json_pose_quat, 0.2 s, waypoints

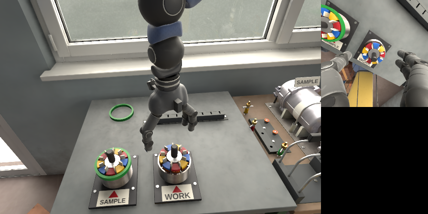R 609 -106 167, 0 -2 -100, 4 -100 2, 126, tips 0 -75 177, 15 73 178, -15 73 178. Base. Camera 281 110 593, 67 -39 -63, -53 -85 -4
{"arm": {"position": [0.609, -0.106, 0.167], "rotation": [0.011, 1.000, 0.018, -0.002], "gripper": 0.126, "thumb": [0.000, -0.075, 0.177], "index": [0.015, 0.073, 0.178], "middle": [-0.015, 0.073, 0.178]}, "base": [0.000, 0.000, 0.000]}

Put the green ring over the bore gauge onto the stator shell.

{"arm": {"position": [0.654, -0.102, 0.168], "rotation": [0.010, 1.000, 0.018, -0.002], "gripper": 0.125}}
